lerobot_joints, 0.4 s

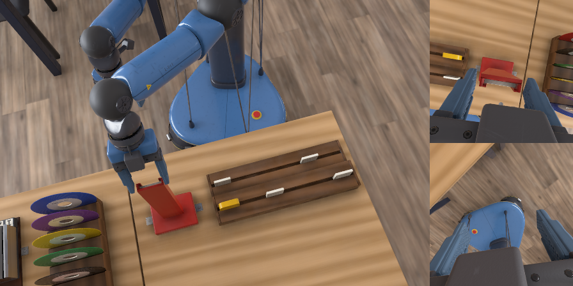R joints 5 -7 122 0 -110 7, 395 -241 203, 8 -1 -100, -21 -98 -1, 94. L joints -34 50 57 -19 -91 49, 680 -99 336, 40 13 -91, 31 -95 0, 67. Torso joints 786. Base. Camera 910 124 1107, -39 -10 -92, -7 99 -8
{"right_j1.pos": 4.5, "right_j2.pos": -6.9, "right_j3.pos": 121.8, "right_j4.pos": 0.0, "right_j5.pos": -110.1, "right_j6.pos": 7.4, "right_grip.pos": 100, "left_j1.pos": -34.0, "left_j2.pos": 49.7, "left_j3.pos": 57.0, "left_j4.pos": -19.5, "left_j5.pos": -90.8, "left_j6.pos": 49.1, "left_grip.pos": 71, "t1.pos": 785.8, "forward.pos": 0.0, "left.pos": 0.0, "turn_left.pos": 0.0}

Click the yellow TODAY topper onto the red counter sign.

{"right_j1.pos": 4.3, "right_j2.pos": -6.9, "right_j3.pos": 121.8, "right_j4.pos": -0.1, "right_j5.pos": -110.1, "right_j6.pos": 7.6, "right_grip.pos": 100, "left_j1.pos": -33.3, "left_j2.pos": 41.8, "left_j3.pos": 74.0, "left_j4.pos": -19.5, "left_j5.pos": -99.2, "left_j6.pos": 45.3, "left_grip.pos": 71, "t1.pos": 785.8, "forward.pos": 0.0, "left.pos": -0.1, "turn_left.pos": 0.0}
